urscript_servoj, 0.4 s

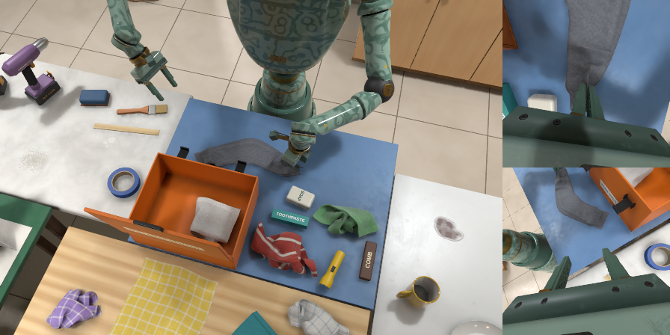R joints 82 90 -101 118 123 -54 -42, 360 -329 204, 19 54 -82, 94 -34 0, 59. L joints 41 23 -54 87 83 -109 -28, 443 123 50, -3 -11 -99, -94 34 -1, 4. Torso joints 410. Base. Camera 1177 200 1368, -46 -14 -88, -25 97 -2
servoj([1.4309, 1.5636, -1.7580, 2.0657, 2.1526, -0.9406, -0.7280]) # right
rq_move(118) # right
servoj([0.7128, 0.4049, -0.9501, 1.5178, 1.4477, -1.9023, -0.4872]) # left
rq_move(245) # left
set_torso([0.410])
set_base([0.000, 0.000, 0.0000])

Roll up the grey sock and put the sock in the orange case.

servoj([1.4318, 1.5644, -1.7572, 2.0671, 2.1524, -0.9416, -0.7262]) # right
servoj([0.7367, 0.3738, -1.0078, 1.5411, 1.4031, -1.9948, -0.3654]) # left
rq_move(250) # left
set_base([0.000, 0.000, 0.0001])
